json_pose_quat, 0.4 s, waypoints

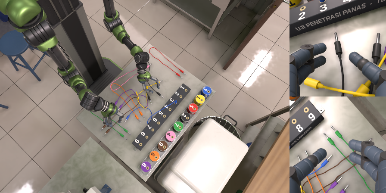R 561 -273 184, 38 -18 -91, -56 -82 -7, 35, tips 0 -27 146, 12 26 146, -12 26 146. L 570 87 42, 81 2 -58, -21 -92 -33, 36, tips 0 27 145, 12 -26 146, -12 -26 146. Base. Camera 855 -362 1369, -21 26 -94, 76 65 1
{"right": {"position": [0.561, -0.273, 0.184], "rotation": [0.027, 0.931, -0.295, 0.212], "gripper": 0.035, "thumb": [0.000, -0.027, 0.146], "index": [0.012, 0.026, 0.146], "middle": [-0.012, 0.026, 0.146]}, "left": {"position": [0.570, 0.087, 0.042], "rotation": [0.101, -0.872, 0.171, -0.448], "gripper": 0.036, "thumb": [0.000, 0.027, 0.145], "index": [0.012, -0.026, 0.146], "middle": [-0.012, -0.026, 0.146]}, "base": [0.000, 0.000, 0.000]}

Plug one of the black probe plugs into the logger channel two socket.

{"right": {"position": [0.560, -0.273, 0.185], "middle": [-0.012, 0.025, 0.146]}, "left": {"position": [0.572, 0.087, 0.040], "rotation": [0.101, -0.870, 0.174, -0.449], "middle": [-0.012, -0.027, 0.146]}}
